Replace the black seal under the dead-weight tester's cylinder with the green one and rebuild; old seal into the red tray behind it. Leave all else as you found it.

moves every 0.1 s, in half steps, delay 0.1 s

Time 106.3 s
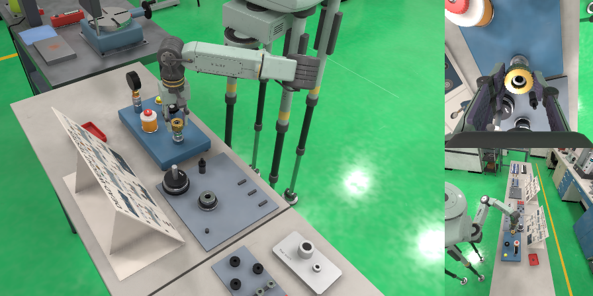C545 R466700474500600500594500535040e555652472

hold
hold
hold
hold
R500496500
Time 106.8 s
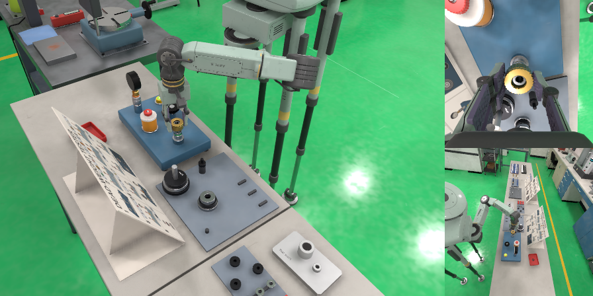C545 R466700474500600500594500535040e555652472

R500494500
R500494500
hold
hold
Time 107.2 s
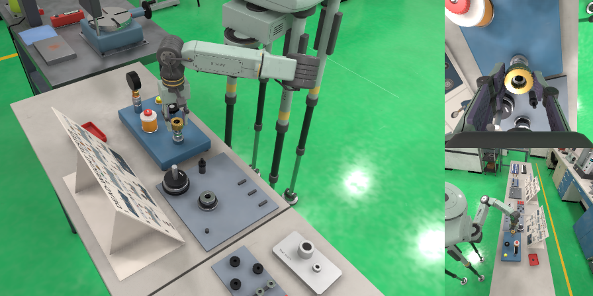C545 R466700474500600500594500535040e555651472

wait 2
R500500500
R500502500
R500506500
R500506500
R501506502
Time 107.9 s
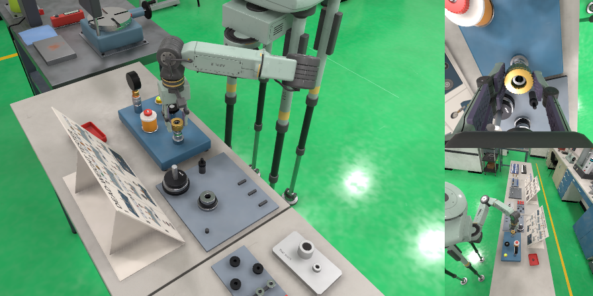C545 R466700474500600500594500535040e555651472

R501508502
R500512500
R500500500
hold
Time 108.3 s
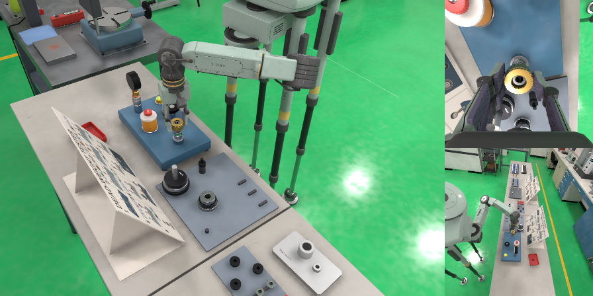C545 R466700474500600500594500535040e555651472

hold
hold
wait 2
R502496499
R502494499
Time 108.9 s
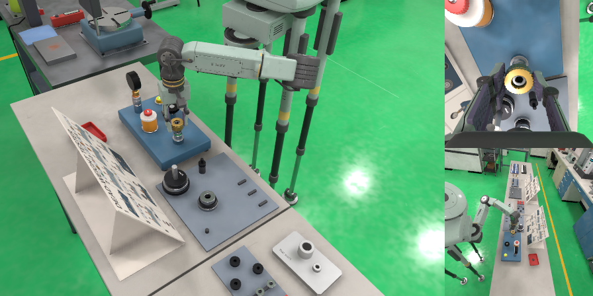C545 R466700474500600500594500535040e555651472

R500494500
hold
hold
hold
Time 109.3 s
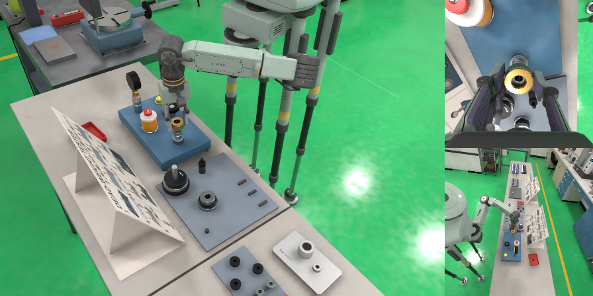C545 R466700474500600500594500535040e555651472

hold
R500500500
R500502500
R500504500
R500506500
R501506502
R501508502
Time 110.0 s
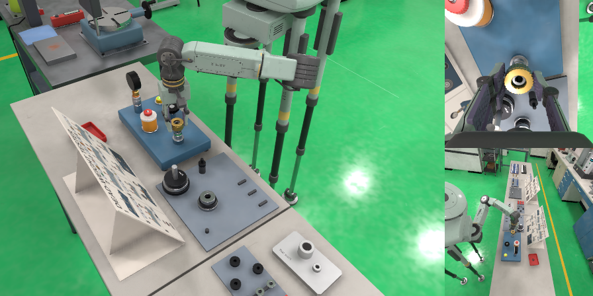C545 R466700474500600500594500535040e555651472

R500512500
R500500500
hold
hold
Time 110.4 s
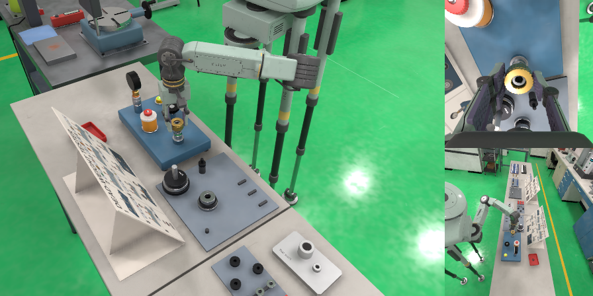C545 R466700474500600500594500535040e555651472

hold
hold
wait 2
R501500502
hold
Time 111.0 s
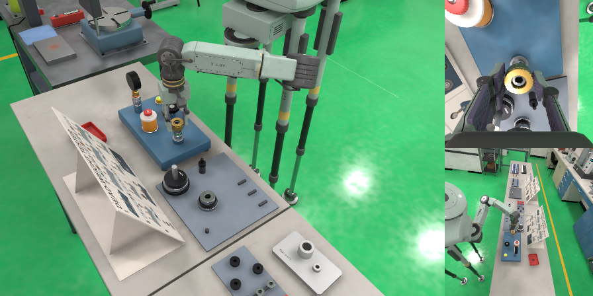C545 R466700474500600500594500535040e555651472

hold
hold
R500498500
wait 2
R500500500
R500502500
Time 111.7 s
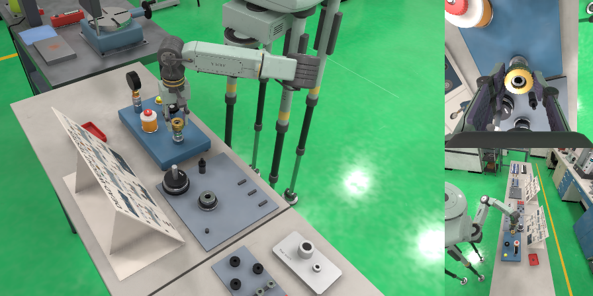C545 R466700474500600500594500535040e555651472

R500504500
R500504500
R500504500
R500506500
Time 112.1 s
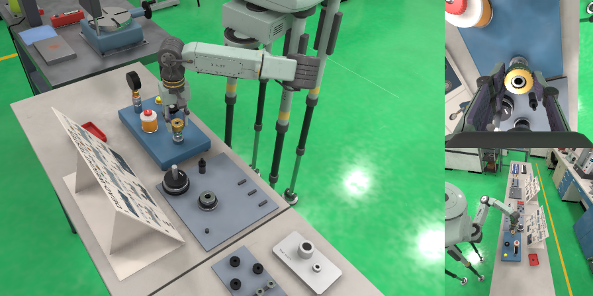C545 R466701474500600500594500535040e555652472

R500510500
R500512500
R500510500
R500510500
